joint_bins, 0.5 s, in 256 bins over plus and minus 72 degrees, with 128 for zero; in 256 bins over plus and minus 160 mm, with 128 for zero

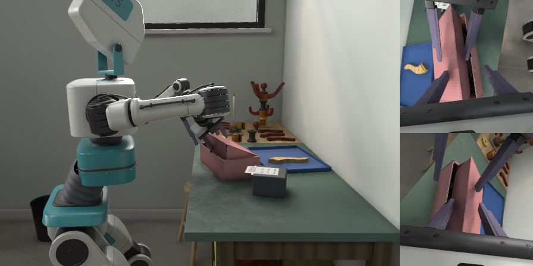R joints 98 18 -101 110 52 -47 6, 490 126 918, 49 57 -66, 78 5 63, 64. L joints 47 54 -30 124 79 -89 -36, 453 180 922, 34 -41 -84, -94 -8 -34, 92. Torso joints 279. Base. Camera 92 -1241 1270, 22 95 -22, 97 -23 -1

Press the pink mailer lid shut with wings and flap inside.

139 131 133 139 137 121 132 127 126 129 128 129 127 130 127 183 127 128 128 128
